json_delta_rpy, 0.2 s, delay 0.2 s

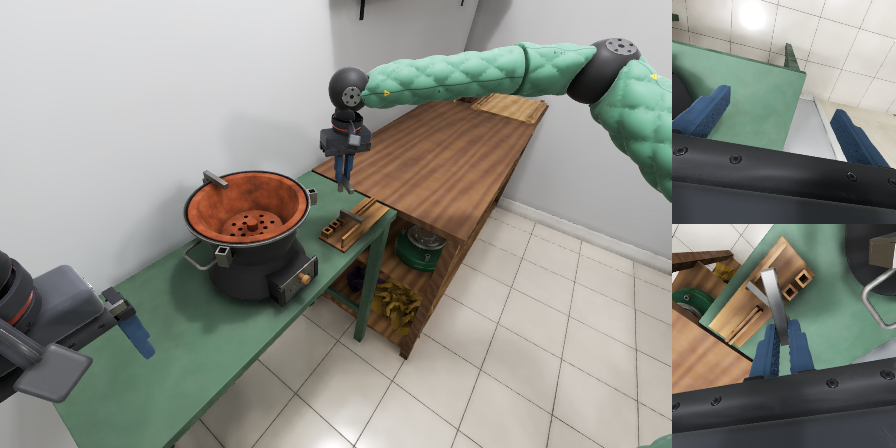R 868 -167 189, 0 0 -100, 42 91 0, 12. L 674 407 283, 0 0 -100, -12 99 0, 110. Base. Camera 443 329 595, 50 -57 -66, -72 -69 6

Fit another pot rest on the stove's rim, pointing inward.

{"right": {"position": {"x": -0.2, "y": 3.9, "z": 17.0}, "rotation": {"roll": 0.1, "pitch": 0.0, "yaw": -8.2}, "grip": 0.00}}
